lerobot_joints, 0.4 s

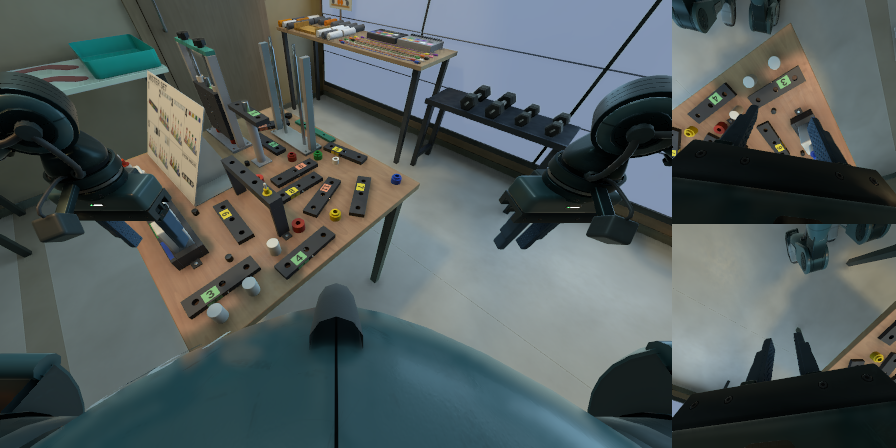R joints 129 74 -124 130 -80 86 -128, 336 -298 230, 1 0 -100, -1 100 0, 28. L joints 113 76 -106 130 -82 92 -127, 337 300 233, 1 0 -100, 0 100 0, 70. Torso joints 384. Base. Head 0 50. Camera 107 0 547, 64 0 -77, 0 -100 0
{"right_j1.pos": 129.0, "right_j2.pos": 74.3, "right_j3.pos": -124.1, "right_j4.pos": 129.8, "right_j5.pos": -80.2, "right_j6.pos": 86.3, "right_j7.pos": -128.2, "right_grip.pos": 26, "left_j1.pos": 112.7, "left_j2.pos": 76.4, "left_j3.pos": -105.5, "left_j4.pos": 129.6, "left_j5.pos": -82.4, "left_j6.pos": 91.5, "left_j7.pos": -127.4, "left_grip.pos": 63, "t1.pos": 383.6, "forward.pos": 0.0, "left.pos": 0.0, "turn_left.pos": 0.0, "pan.pos": 0.0, "tilt.pos": 50.0}

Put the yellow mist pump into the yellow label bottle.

{"right_j1.pos": 129.0, "right_j2.pos": 74.3, "right_j3.pos": -124.1, "right_j4.pos": 129.9, "right_j5.pos": -80.2, "right_j6.pos": 86.2, "right_j7.pos": -128.1, "right_grip.pos": 26, "left_j1.pos": 112.7, "left_j2.pos": 76.4, "left_j3.pos": -105.5, "left_j4.pos": 129.5, "left_j5.pos": -82.4, "left_j6.pos": 91.6, "left_j7.pos": -127.5, "left_grip.pos": 63, "t1.pos": 383.6, "forward.pos": 86.6, "left.pos": -58.4, "turn_left.pos": 11.7, "pan.pos": 0.1, "tilt.pos": 49.9}
